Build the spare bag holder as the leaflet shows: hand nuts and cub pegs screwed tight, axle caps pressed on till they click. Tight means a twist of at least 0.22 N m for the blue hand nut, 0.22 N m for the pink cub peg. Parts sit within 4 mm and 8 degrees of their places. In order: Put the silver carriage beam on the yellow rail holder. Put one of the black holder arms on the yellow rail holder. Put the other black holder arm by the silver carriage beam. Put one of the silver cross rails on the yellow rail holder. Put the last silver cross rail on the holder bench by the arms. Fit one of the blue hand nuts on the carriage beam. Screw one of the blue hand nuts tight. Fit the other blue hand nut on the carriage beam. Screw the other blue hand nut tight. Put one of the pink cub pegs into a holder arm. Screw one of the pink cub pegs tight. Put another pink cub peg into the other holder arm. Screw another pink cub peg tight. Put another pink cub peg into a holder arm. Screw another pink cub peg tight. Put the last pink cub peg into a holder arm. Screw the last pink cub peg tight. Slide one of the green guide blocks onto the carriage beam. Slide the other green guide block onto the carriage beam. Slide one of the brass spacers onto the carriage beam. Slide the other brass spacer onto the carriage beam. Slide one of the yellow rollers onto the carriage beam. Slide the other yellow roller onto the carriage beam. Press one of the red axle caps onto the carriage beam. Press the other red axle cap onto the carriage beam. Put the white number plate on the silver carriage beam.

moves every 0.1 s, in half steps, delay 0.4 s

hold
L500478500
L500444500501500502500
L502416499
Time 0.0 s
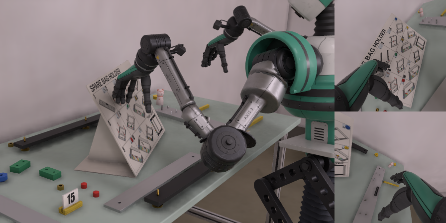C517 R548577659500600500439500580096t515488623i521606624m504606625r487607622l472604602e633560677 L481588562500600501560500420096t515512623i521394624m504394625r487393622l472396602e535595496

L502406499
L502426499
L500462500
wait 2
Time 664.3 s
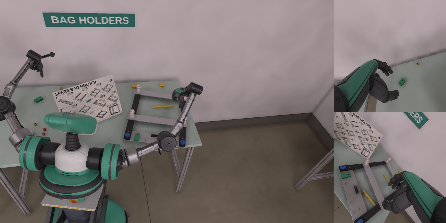C546 R549765522499600501449499586045t515517624i521576625m504576625r487577622l472579609e534779457 L325780583501600499555498417051t515486624i523421625m506421625r490459566l478461559e312765487

L459602519500484502500e486538505
L477612510500490500500e476542496
L488616505502496500500e469542490
L496616500e471540488
L500614500e480538496
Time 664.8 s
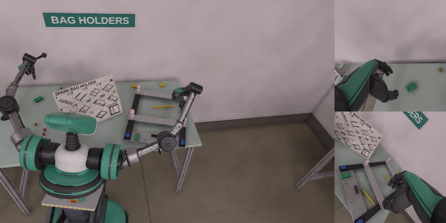C546 R549765522499600501449499586045t515517624i521576625m504576625r487577622l472579609e534779457 L306797592501600499575498434051t515486624i523421625m506421625r490459566l478461559e314770492

L502602500
L500586500
L500566498
L500546500
L500528500
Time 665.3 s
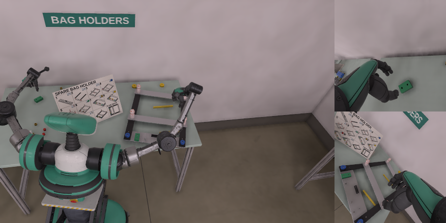C546 R549765522500600501449499586045t515517624i521576625m504576625r487577622l472579609e534779457 L303829593501600499577499437051t515486624i523421625m506421625r490459566l478461559e307782491

L500516500
L500508498
hold
hold
hold
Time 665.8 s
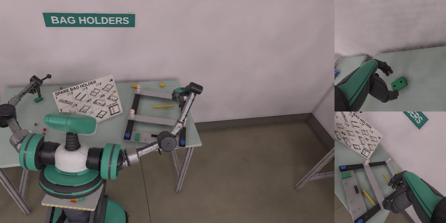C546 R549765522499600501449499586045t515517624i521576625m504576625r487577622l472579609e534779457 L303840592502600500577499437051t515486624i523421625m506421625r490459566l478461559e307786491

L500514500500498500500
L500530500
L500544500
L500546498
L500536498
L500522498e502498504
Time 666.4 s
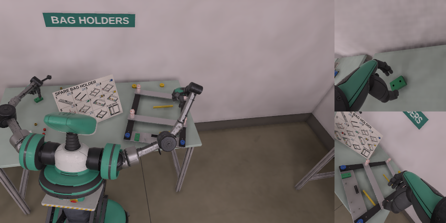C546 R549765522499600501449499586045t515517624i521576625m504576625r487577622l472579609e534779457 L304844592502600500578498437051t515486624i523421625m506421625r490459566l478461559e307787492

L500510500500500500500e504494506
Le502500504
Lt500499500
L500502500
hold
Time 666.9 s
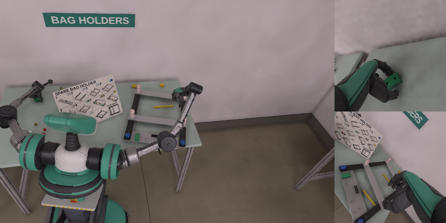C546 R549765522499600501449499586045t515517624i521576625m504576625r487577622l472579609e534779457 L303852592502600499578498438051t515486624i523421625m506421625r490459566l478461559e307790492

hold
Lt500494500i500505500m500505500
Lt500489500i500511500m500511500
Lt500488500i500512500m500512500
Lt500489500i500510500m500510500
Lt500496500m500505500
Lt500497499i500502499m500501499
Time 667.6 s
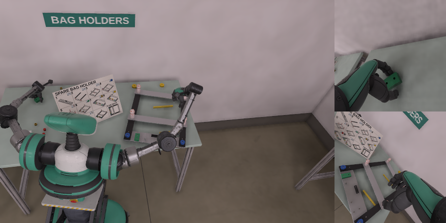C546 R549765522499600501449499586045t515517624i521576625m504576625r487577622l472579609e534779457 L304852592502600499578498438049t515485624i523422625m506422625r490459566l478461559e307790492

Lt501488497i499505498m500504498r500500498l501499498
Lt501480494i499508497m499508496r500500497
Lt502479494i499509498m499509497l501500497
Lt502479494i499511497m499510496r500500497l500500498
Lr500500497l500500498
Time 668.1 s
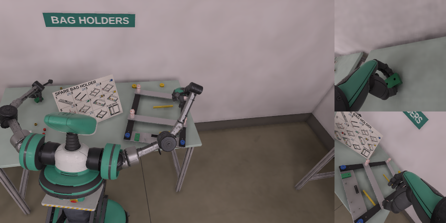C546 R549765522499600501449499586045t515517624i521576625m504576625r487577622l472579609e534779457 L304852592502600499578498438029t515477624i524434625m507433625r490459565l479461559e307789492

Ll500500498
Lm500510497r500500497l501499498
L500498500
L500492500r500499497l500499498
L500480502
L500470500
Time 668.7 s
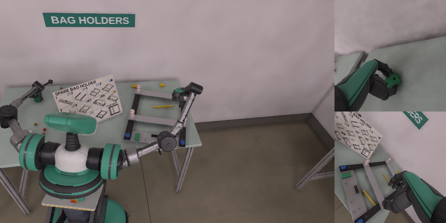C546 R549765522499600501449499586045t515517624i521576625m504576625r487577622l472579609e534779457 L304852592502600499578498438027t515475624i524434625m506434625r490459561l479460555e307790492

L508458497500506500500r499499499l500499499
L519444493500516500500
L535432485500530500500
L550426478500544500500r500499499l500500499
L564424471500556500500e467478456
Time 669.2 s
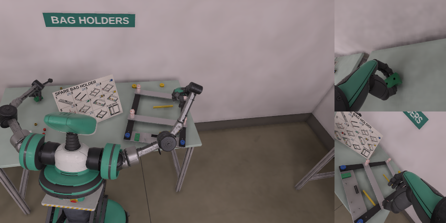C546 R549765522500600501449499586045t515517624i521576625m504576625r487577622l472579609e534779457 L304849592502600499578498438027t515475624i524434625m506434625r490459557l479459552e307789492

L572424468500562500500
L576428468500566500500
L578430468498568498500
L578430468498568498500
L580430468498568498500
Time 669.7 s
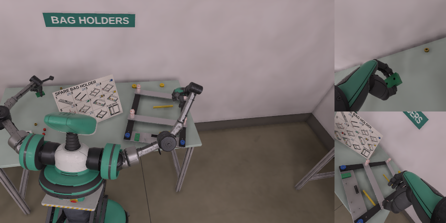C546 R549765522499600501449499586045t515517624i521576625m504576625r487577622l472579609e534779457 L313832588501600500556499417027t515475624i524434625m506434625r490457556l478458551e301784485

L580430468500568498500e502484496
L580430468500568498500e506480502
L578430468500568498500
L578430468498568498500
L578432468498568498500
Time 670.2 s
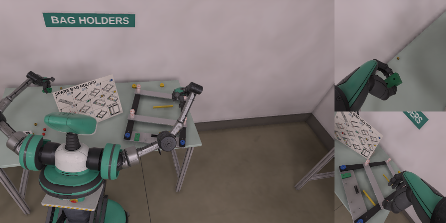C546 R549765522499600501449499586045t515517624i521576625m504576625r487577622l472579609e534779457 L333814579500600500501500400027t515475624i524434625m506434625r490457556l478458551e297782479

L580430470500568498500
L580432470500568500500
L580432468498568500500e549466538
L580432468498566500500
L578430468498566498500
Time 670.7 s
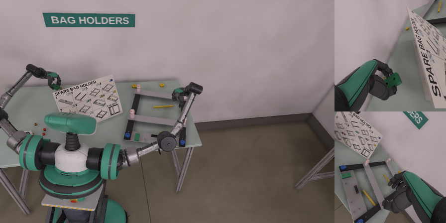C546 R549765522500600501449499586045t515517624i521576625m504576625r487577622l472579609e534779457 L354794570500600500439500420027t515475624i524434625m506434625r490457556l478458551e302776483

L578432468500566498500
L578432468500568500500
L570440471498558504500
L552456478499544508500
L531474488499526508500
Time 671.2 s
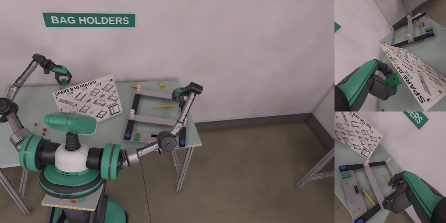C546 R549765522500600501449499586045t515517624i521576625m504576625r487577622l472579609e534779457 L374777562501600500405500468027t515475624i524434625m506434625r490457556l478458551e317768494

L512488493
hold
L498500500
hold
hold
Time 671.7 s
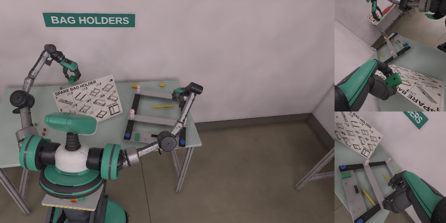C546 R549765522499600501449499586045t515517624i521576625m504576625r487577622l472579609e534779457 L387766557497600500400497507027t515475624i524434625m506434625r490457556l478458551e333762500

hold
hold
B499496500
B497488500
B496478501
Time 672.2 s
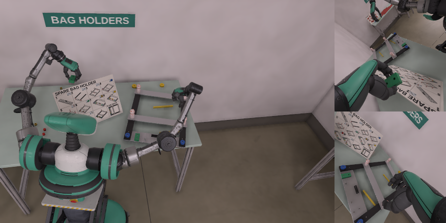C546 R549765522499600501449499586045t515517624i521576625m504576625r487577622l472579609e534779457 L387766556496600499400497507027t515475624i524434625m506434625r490457556l478458551e334762500

B494469501
B492461500
B491455500
B490450501
B489446501
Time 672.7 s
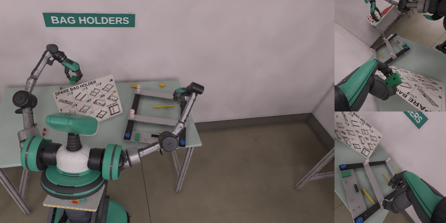C546 R552765521500600501449499586045t515517624i521576625m504576625r487577622l472579609e538779456 L390766555497600499400497507027t515475624i524434625m506434625r490457556l478458551e338762499

B489443501
B489443501
B489444501
B489447500
B490451500
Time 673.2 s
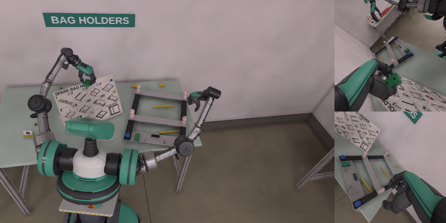C546 R576765515500600501449499586045t515517624i521576625m504576625r487577622l472579609e561779450 L414766549497600499400497507027t515475624i524434625m506434625r490457556l478458551e361762492

B491457500
B493463501
B495471501
B496480500
L494500500 B498490500
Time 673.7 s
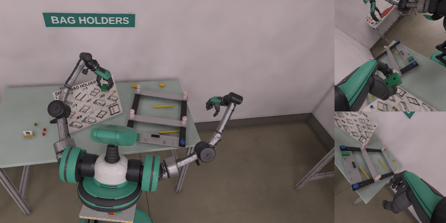C546 R603765508499600501449499586045t515517624i521576625m504576625r487577622l472579609e588779442 L441766541496600499400496507027t515475624i524434625m506434625r490457556l478458551e388762484

hold
hold
hold
hold
hold
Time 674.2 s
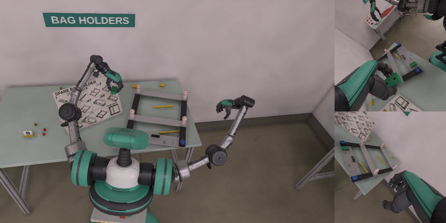C546 R616766504499600501449499586045t515517624i521576625m504576625r487577622l472579609e601779439 L454766538496600499400496507027t515475624i524434625m506434625r490457556l478458551e401762481

hold
hold
L516510495500500496500
L537524487502500494500
L563540480500502494500
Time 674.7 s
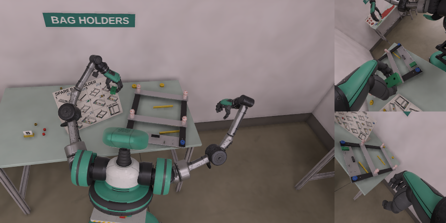C546 R616765505499600501449499586045t515517624i521576625m504576625r487577622l472579609e601779439 L454766538496600499400496507027t515475624i524434625m506434625r490457556l478458551e400762481

L580548474500502494500
L590556474e497520508
L592558472e505514510
L594558471e513514511
L594558471e521514515
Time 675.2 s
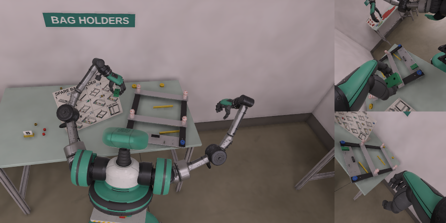C546 R615765505499600501449499586045t515517624i521576625m504576625r487577622l472579609e601779439 L460770535499600500400499507027t515475624i524434625m506434625r490457556l478458551e398765481

L592558472500502498500
L592558472
L592558474
L592556472e543508515
L592558472502502500500e547506513
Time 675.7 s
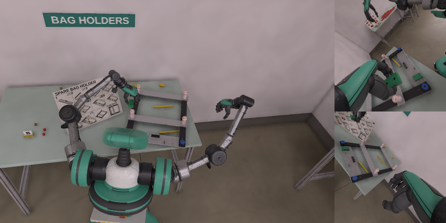C546 R616765505499600501449499586045t515517624i521576625m504576625r487577622l472579609e601779439 L486786527501600499400501507027t515475624i524434625m506434625r490457556l478458551e401770485

L592556472e553506512
L592558472e557512512
L590556474i498511497m500511496e559514510
L590558474500502498500e567518509
L592560472e569520505
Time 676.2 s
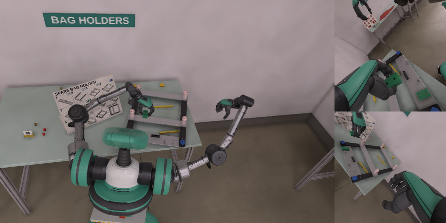C546 R616765505500600501449499586045t515517624i521576625m504576625r487577622l472579609e601779439 L507799520501600498400501509027t515475624i524434625m506434625r490457556l478458551e410772489

L592558472e572518501
L590560474
L588564474
L583566476502502500500
L569566479
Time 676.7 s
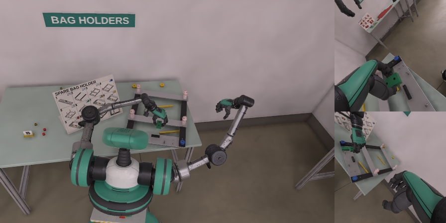C546 R616765505500600501449499586045t515517624i521576625m504576625r487577622l472579609e601779439 L533816512501600498401501510027t515475624i523434625m507434625r490457556l478458551e431777491

L551564484
L530556492
L510544497
L500528502
L498516500
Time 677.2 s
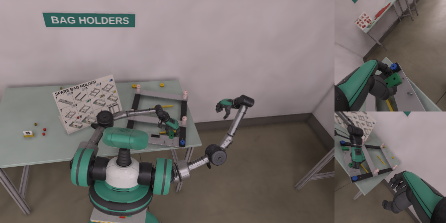C546 R616765505500600501449499586045t515517624i521576625m504576625r487577622l472579609e601779439 L552831506501600497401501511027t515475624i523434625m507434625r490457556l478458551e446784490

L500506500
L500502500
L500500500
hold
hold
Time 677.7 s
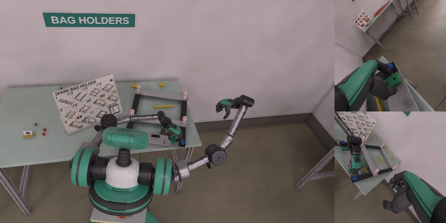C546 R616765505499600501449499586045t515517624i521576625m504576625r487577622l472579609e601779439 L555841505501600498401501510027t515475624i523434625m507434625r490457556l478458551e450789489

L498504500
L498510502502498498500
L498512502
L498508502
L500506500e504514502
L500506500e502518502
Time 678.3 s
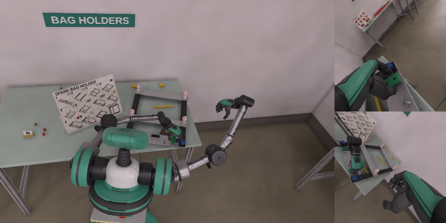C546 R616765505499600501449499586045t515517624i521576625m504576625r487577622l472579609e601779439 L555842505501600498401502510027t515475624i523434625m507434625r490457556l478458551e450790489

L500508500e504518502
L500506500e500516500
L500504500
L500502498500500500500
hold
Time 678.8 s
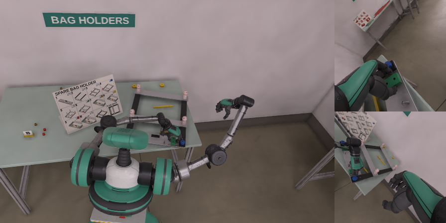C546 R616765505499600501449499586045t515517624i521576625m504576625r487577622l472579609e601779439 L555844505502600499400502510027t515476624i523434625m507434625r490457556l478458551e449793490

L500500500
hold
hold
hold
hold
hold
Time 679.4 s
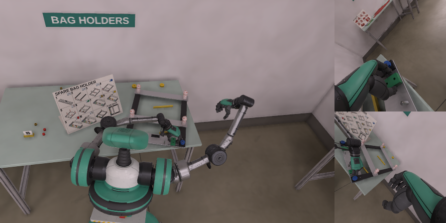C546 R616765505499600501449499586045t515517624i521576625m504576625r487577622l472579609e601779439 L555845505502600498400502510027t515476624i523434625m507434625r490457556l478458551e449795490

hold
hold
L502506500
L502514500
L502514500
L500508500
L500508500
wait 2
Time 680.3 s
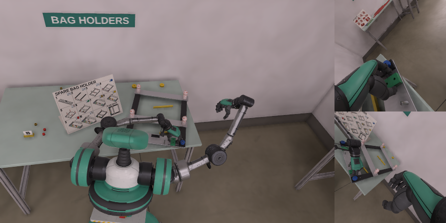C546 R615765505499600501449499586045t515517624i521576625m504576625r487577622l472579609e601779439 L556846505502600498400502510027t515476624i523434625m507434625r490457556l478458551e449795490

L502508500t501489498i500505499m499505498
L502508500498500500500t500499500i500501500m500501500
Lt500501500i500499500m500499500
L500504500t500501500i500498500m500498500
L500490500t500502500i500497500m500497500
L502470500t500502500i500497500m500497500
L502444500t500507500i500491500m500491500r500500503l500501503
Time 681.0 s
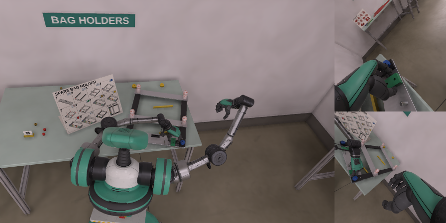C546 R615765504500600501449499586045t515517624i521576625m504576625r487577622l472579609e601779439 L556846505502600498400502509028t515477624i524434625m507434625r490457556l478458551e450796489

L500422498t500507500r500501504
L500402498t500503500r500503505l501502506e502448494
L500390500t500499500m499498500r500502505
L500384500r500500504l500500503e513436485
L498382500r500499503l500500502e513432479
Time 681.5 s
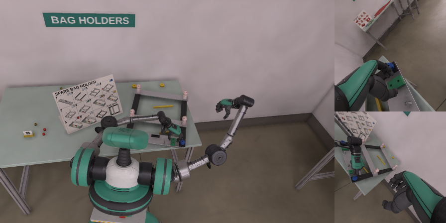C546 R616765505499600501449499586045t515517624i521576625m504576625r487577622l472579609e601779439 L556839506502600498400502510041t515483624i524427625m507427625r490458558l478459552e450794489

L494382500500498500500r500500502e512426475
L488384499500494500500r500500502e504432474
L472388502500488500500l501500501e489438481
L456396503500482500500r500500501e467444488
L434408507500474500500e440446496
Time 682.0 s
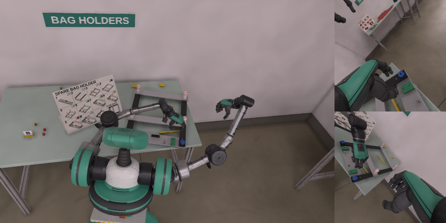C546 R616765505499600501449499586045t515517624i521576625m504576625r487577622l472579609e601779439 L556811506502600498401502510045t515483624i524423625m506423625r490459564l478460558e452779486

L416424508498466500500e416450500
L401446511498460500500e398460503
L392466509500458500500e390466498
L387482512500454502500e387472490
L385492512498452502500e388476480
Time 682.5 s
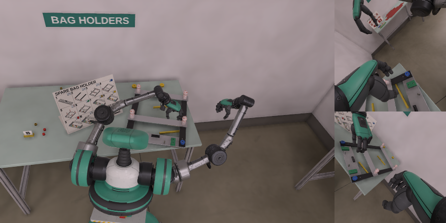C546 R616765505499600501449499586045t515517624i521576625m504576625r487577622l472579609e601779439 L545786507501600499400501494045t515483624i524423625m506423625r490459566l479461559e446763482

L385496512498452500500e394478471
L384498510500454500500e399482465
L384498510500454502500e407488460
L384498510498454502500e415492458
L384502510498452502500e421498457
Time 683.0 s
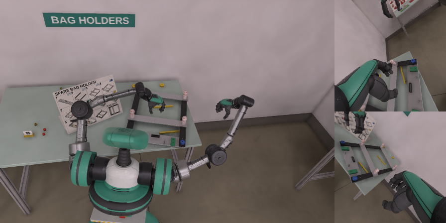C546 R616765505499600501449499586045t515517624i521576625m504576625r487577622l472579609e601779439 L517780510501600499410500456045t515483624i524423625m506423625r490459566l479461559e418754480

L385500512500452502500e427510463
L385500512500452502500e432520469
L383500512498452502500e438524470
L385498512498452502500e442526472
L385500512498452504500e448536480
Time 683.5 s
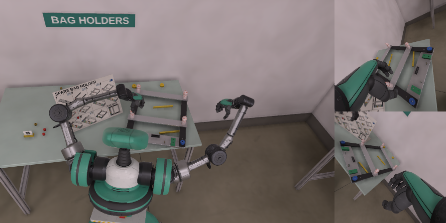C546 R616765505499600501449499586045t515517624i521576625m504576625r487577622l472579609e601779439 L488780513501600499436500423045t515483624i524423625m506423625r490459566l479461559e394752470

L385500512500454504500
L383500514500454502500
L383496512500452502500
L383498512498452502500
L385498512498452502500e470518468
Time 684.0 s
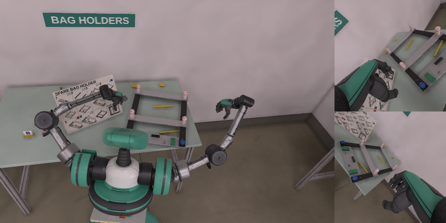C546 R616765504499600501449499586045t515517624i521576625m504576625r487577622l472579609e601779439 L455780517500600500477500403045t515483624i524423625m506423625r490459566l479461559e375761461

L385500512498452502500e474516470
L385498512498452502500e476518472
L383498512498452502500e478520475
L383498512500452502500
L383498512500452502500
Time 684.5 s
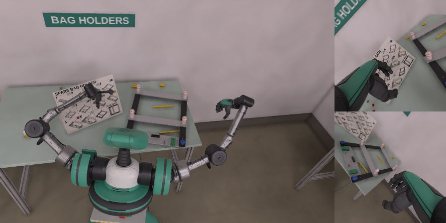C546 R616765505499600501449499586045t515517624i521576625m504576625r487577622l472579609e601779439 L429779520501600500515500401045t515483624i524423625m506423625r490459566l479461559e367766454

L383500512498452502500
L383500512498452502500
L383500512498452502500e493506490
L383498512498452502500
L383496512500452502500
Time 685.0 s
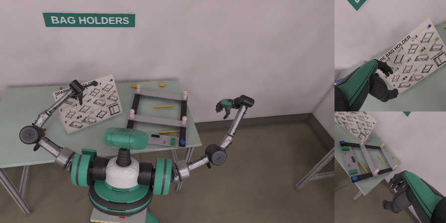C546 R616765505499600501449499586045t515517624i521576625m504576625r487577622l472579609e601779439 L400779523501600500554500416045t515483624i524423625m506423625r490459566l479461559e361772448

L383500512500452502500
L383500512498452502500
L383500514498452502500e511488513
L383502512498452502500e513486517
L385506512500452504500e516486523
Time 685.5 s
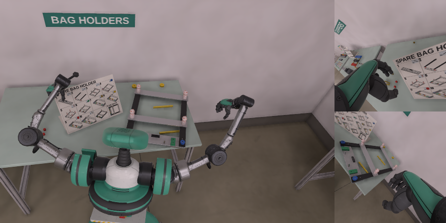C546 R616765504499600501449499586045t515517624i521576625m504576625r487577622l472579609e601779439 L370778527501600501584500445045t515483624i524423625m506423625r490459566l479461559e359774446

L387518512500454504500e518488529
L393536511500456502500e518496533
L403558511500460502500e514506531
L418576510500466502500
L438594504498474502500
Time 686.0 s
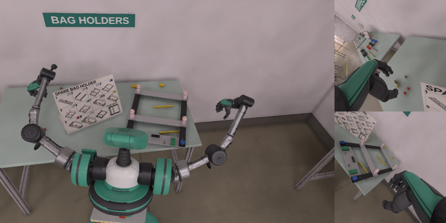C546 R616765504499600501449499586045t515517624i521576625m504576625r487577622l472579609e601779439 L338780531501600501599499488045t515483624i524423625m506423625r490459566l479461559e362771451

L458604505500482502500
L476612504500490502500
L488614501
L496614500
L498612498e483532483
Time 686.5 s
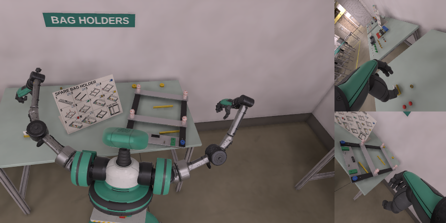C546 R616765505499600501449499586045t515517624i521576625m504576625r487577622l472579609e601779439 L320798533501600500599499514045t515483624i524423625m506423625r490459566l479461559e364775457

L500602498e489524489
L500586500e494518494
L500566500
L500546500
L500526500
